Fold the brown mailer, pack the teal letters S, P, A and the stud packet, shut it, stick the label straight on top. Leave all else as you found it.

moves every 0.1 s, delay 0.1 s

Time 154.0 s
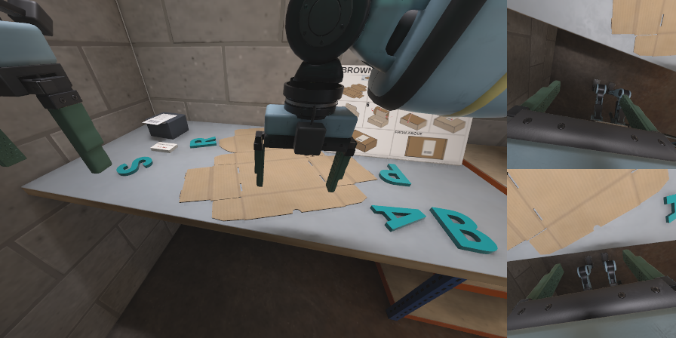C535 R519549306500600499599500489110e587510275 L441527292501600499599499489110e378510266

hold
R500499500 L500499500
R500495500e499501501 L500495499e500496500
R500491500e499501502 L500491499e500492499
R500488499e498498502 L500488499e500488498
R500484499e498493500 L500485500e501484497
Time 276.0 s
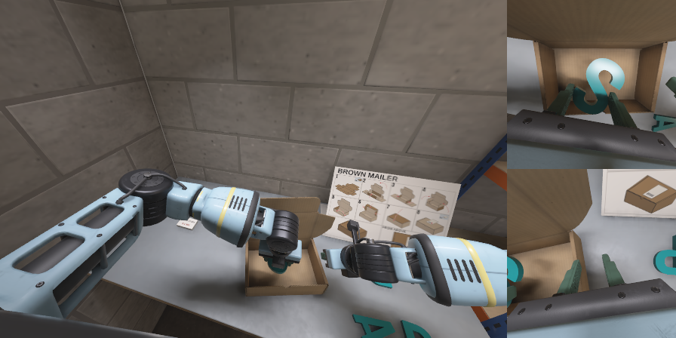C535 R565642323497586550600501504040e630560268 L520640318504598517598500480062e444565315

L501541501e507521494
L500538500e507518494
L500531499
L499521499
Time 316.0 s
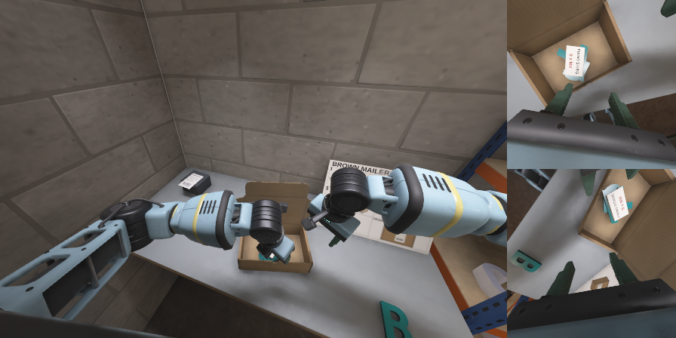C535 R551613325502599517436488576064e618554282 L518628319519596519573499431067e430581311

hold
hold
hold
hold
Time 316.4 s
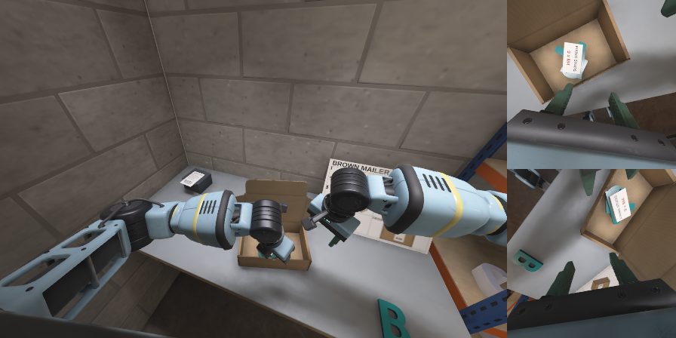C536 R551613324502599517436488576064e619554280 L519628319520596518573498431067e431581309

hold
hold
hold
hold
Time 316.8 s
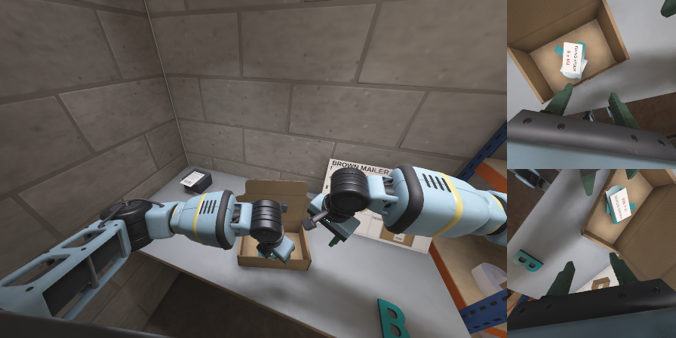C535 R551613324502599517436488576064e619554281 L519628319520596519573499431067e430581310

hold
R495492509501506501500 L494501503500505500500
R489485519501512502503 L487503508500510499500
R483479526502515503500 L480504513499515498500
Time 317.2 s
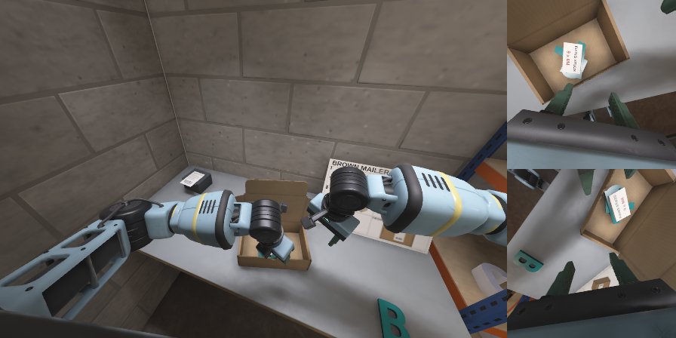C535 R550612326502598518439487578064e618553282 L518628320520596518570499429067e429581310

R481476529502517503500 L476505514499518498500
R482473528501518504500 L475505515500519498500
R481470526500519504500 L476505514501519497503
R481467524498519504500 L476505515501519497500
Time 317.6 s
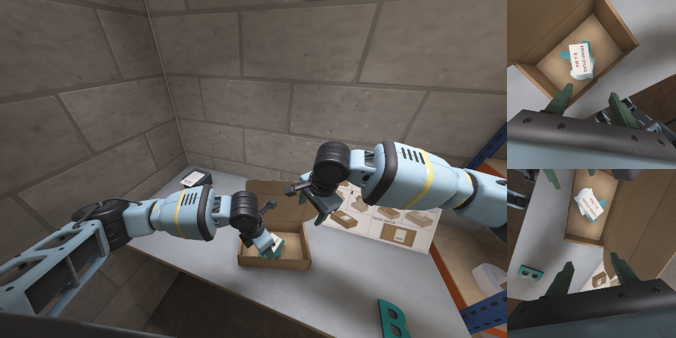C535 R543602338502598519461483590067e609550289 L508630325527596511550496414067e417579308

R481466523496518504500 L475506515501518497500
R483474528495517503503 L474506515502518496500
R485484534495517503500 L474505513502519496500
R488493535495515503500e463492513 L473505513502519496500
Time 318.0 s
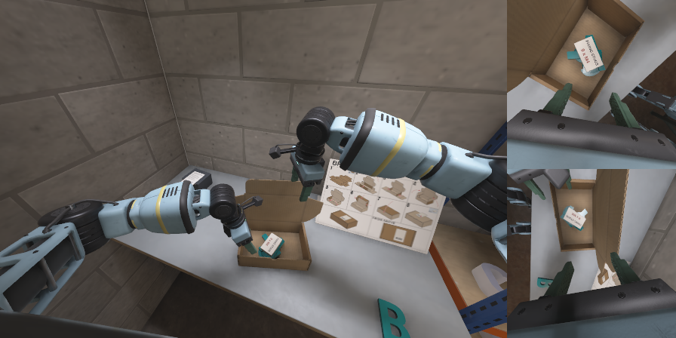C535 R535588349501599513488487598070e595544296 L497633332534594505524496403070e405578305

R492498531496512502500 L473505512503518495500
R497500519 L478504509503514496500
R499501506500502500500 L485502505502509498500
L492501503501505499500
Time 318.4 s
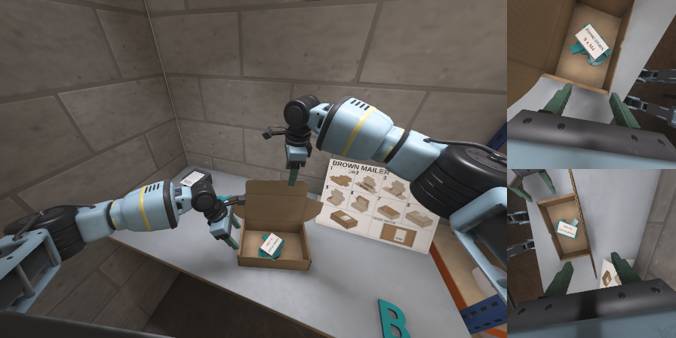C535 R531587361500600506506494600070e582542300 L486635337541591498499499400070e397577300

L497501501500503499500
R501500500
hold
hold
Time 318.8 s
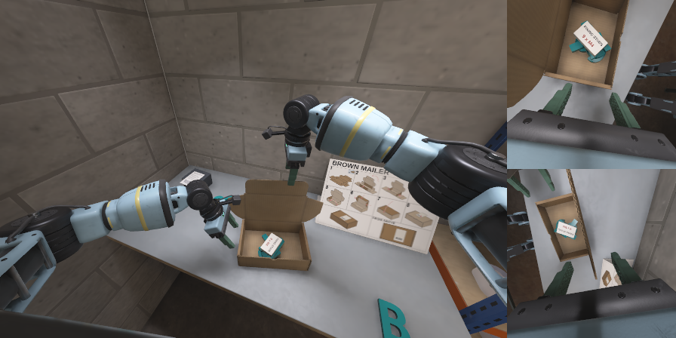C535 R531587361500600507506493600070e582542300 L484635338542591497493500400070e395577299

L500500500
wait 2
R501519500498500500496 L505515501
R501538500497500500478 L510527501501500500500
R501546500 L509527500
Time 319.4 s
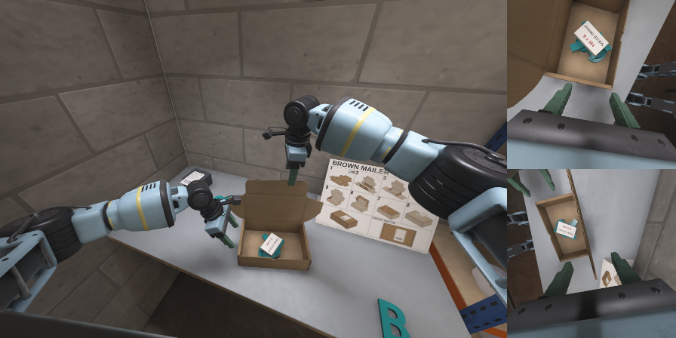C535 R532589362500600506506494600067e582543301 L485637339542591497494500400070e396578300

R501539500500500500474 L505516501
R500530499501500500500 L503512500e505502501
R500521500502500500478 L503511499
R500511501505500500500 L502512499
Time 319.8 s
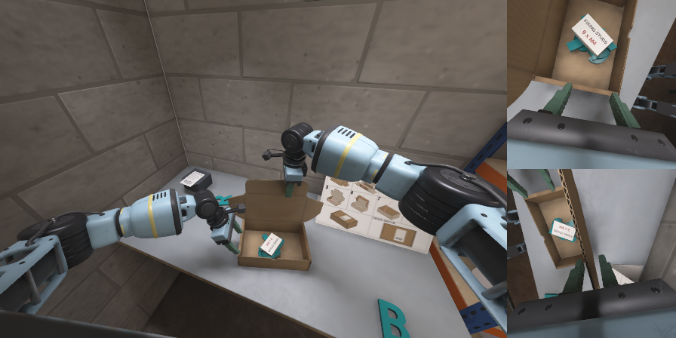C535 R532607361500600504506496600027e582553301 L488645339543590497493500400070e399582300

R501506502508500499500
R501500504513500499500e517496497
R501498505517500499500
R501498505518500499497
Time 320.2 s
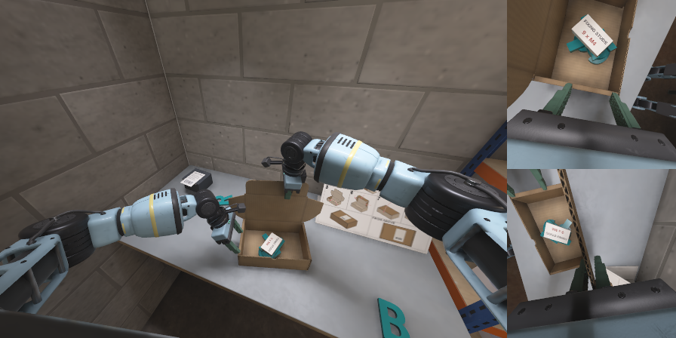C535 R532610362501599517506483598013e587554300 L488645339543590497493500400070e399582300

R501498505519500499509
R501498507519500499500
R502498507519500499500
R502499507519500499500
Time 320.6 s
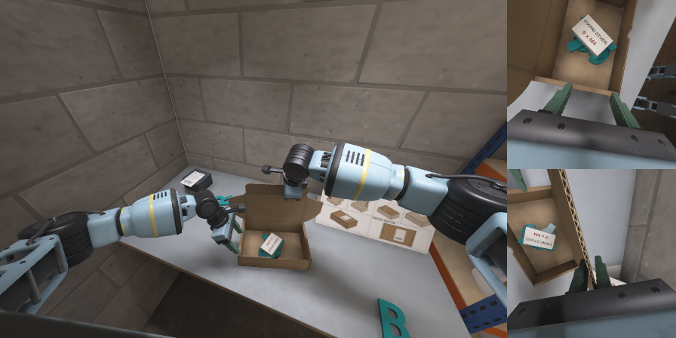C535 R532609363503591542506458590014e594554297 L488645339543590497493500400070e399582300

R501499506517500499500
R501499505512500499500
hold
R501500503496500500500
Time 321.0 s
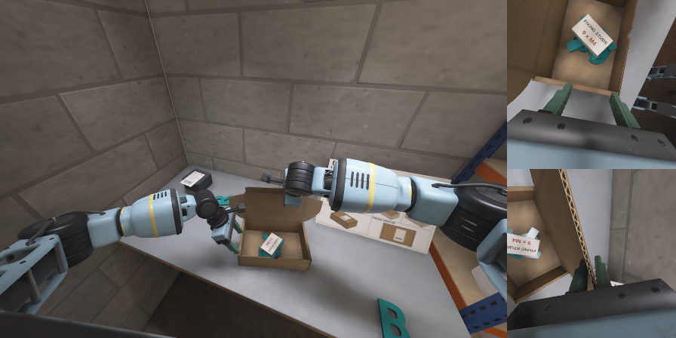C535 R532609364504579561505439579014e597556296 L488645339543590497494500400070e399582300

R501500502487500501518
R501498503483500501500e489490505
R501498505482500501535
R501498506482500501500
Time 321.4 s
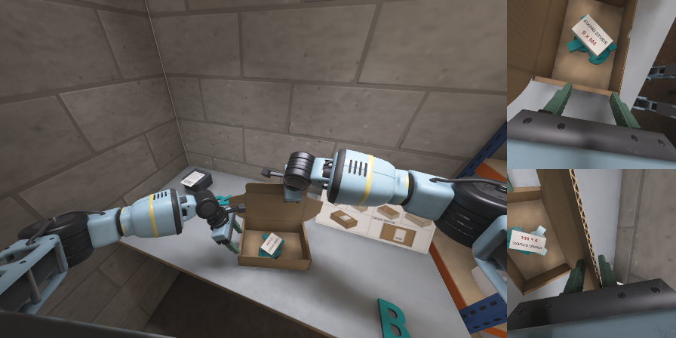C535 R532609365503588548505452587032e595554297 L488645339543590497494500400070e399582300

R501500506482500501514
R501503507483500501500
R500506509485500501500
R500506507490500501500
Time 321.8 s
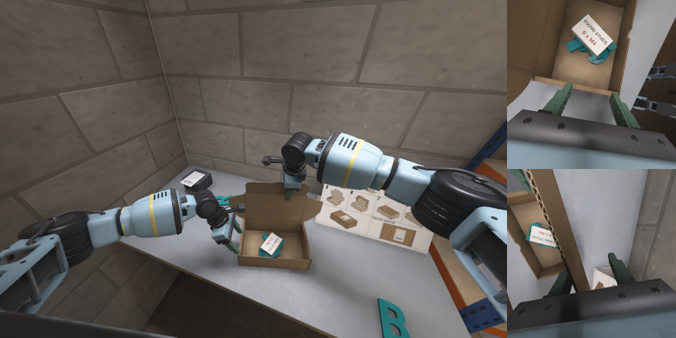C535 R532609367502597523506477597060e586553300 L488645339543590497494500400070e399582300

R501504504495500501500
R501502502498500500500
hold
R501500502
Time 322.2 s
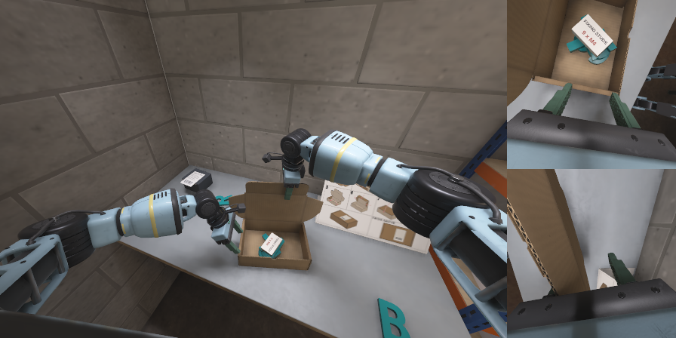C535 R532610368501599512506488599060e580554302 L488645339543590497494500400070e399582300

hold
hold
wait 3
R501501502
R501501503
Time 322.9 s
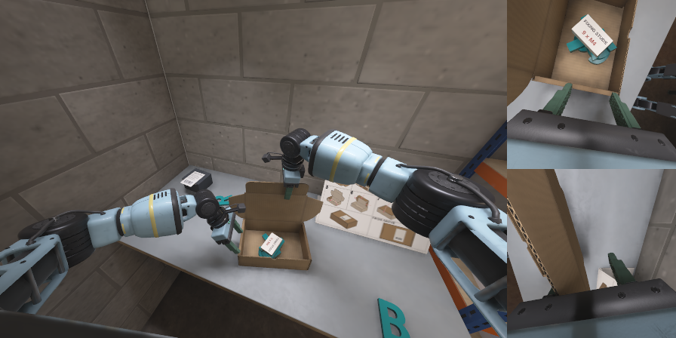C535 R532610369501599513506487599060e580554302 L488645339543590497494500400070e399582300

hold
R500501502
hold
hold
R501507498492500500505
